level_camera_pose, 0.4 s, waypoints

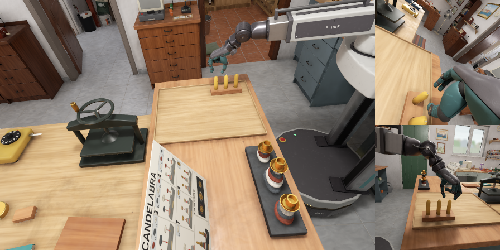R 102 594 952, 0 100 0, -91 0 41, 39, tips 15 20 122, 23 74 123, 6 74 123, -9 31 78, -18 32 70. Base. Camera 1532, -7 72 69, 100 9 0
R525649488500600500409500541039t500500500i500500500m500500500r500500500l500500500 B500500500

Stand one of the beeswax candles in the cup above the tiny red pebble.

R524660484500600500408500540032t500503500i500497500m500497500r500500499l500500501
